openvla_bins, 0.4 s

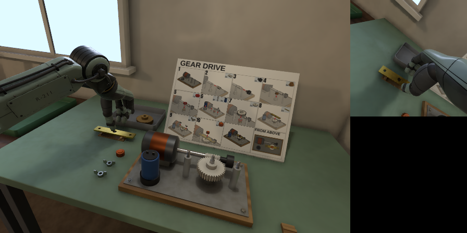R -205 20 669, -7 88 47, 26 -44 86, 37, tips 19 28 149, 31 84 150, 8 84 149, -13 49 80. Camera 410, 7 -88 -47

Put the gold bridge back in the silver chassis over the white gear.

118 148 141 128 127 128 71 128 131 128 128 127 128 128 126 128 128 128 128
